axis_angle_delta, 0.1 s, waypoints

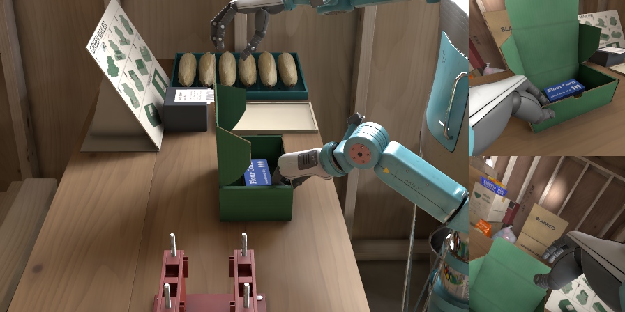R 559 -48 310, 37 29 -88, 91 5 40, 38, tips 15 22 124, 21 73 125, 4 76 125. L 442 69 64, 9 -54 -83, -100 -5 -7, 0, tips 13 -41 124, 17 -53 125, 4 -53 125. Base. Camera 565 1239 772, -1 -88 -48, -100 1 0

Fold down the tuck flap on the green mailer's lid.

right position: 3.0 0.4 -0.2; rotation: 0.32 -0.20 -0.93 0.9; gripper: 3.3; thumb: 0.0 0.1 0.0; index: 0.0 -0.3 0.0; middle: 0.0 -0.5 0.0
left position: -0.1 0.1 -0.5; rotation: 0.73 0.33 -0.59 1.0; gripper: 0.0; thumb: -0.2 -2.5 -1.2; index: 0.3 1.7 -0.8; middle: 0.1 0.9 -0.4
base: 0.0 0.0 0.0
